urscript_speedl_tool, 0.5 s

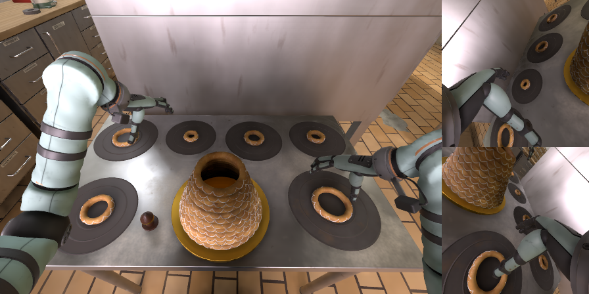R 268 400 260, -2 100 3, -68 -3 73, 81, tips 13 -12 103, 17 90 103, 3 91 105. L -179 333 389, 1 100 2, -52 2 -86, 81, tips 13 30 91, 18 -109 91, 3 -108 93. Base. Head 0 33. Camera 516, 0 72 69, 100 0 0

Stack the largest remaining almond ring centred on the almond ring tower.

speedl(in_tool([-0.050, -0.048, 0.087, 0.00, 0.00, 0.13]), a=5) # right
rq_move(0) # right
set_thumb([0.000, -0.036, -0.022]) # right
set_index([0.000, 0.039, -0.026]) # right
set_middle([0.000, 0.037, -0.025]) # right
speedl(in_tool([-0.120, -0.015, 0.055, -0.01, 0.00, -0.24]), a=5) # left
rq_move(0) # left
set_thumb([0.000, -0.006, 0.002]) # left
set_index([0.000, 0.010, 0.006]) # left
set_middle([0.000, 0.003, 0.004]) # left
set_base([0.000, 0.000, 0.000])
set_head([0.00, 0.00])
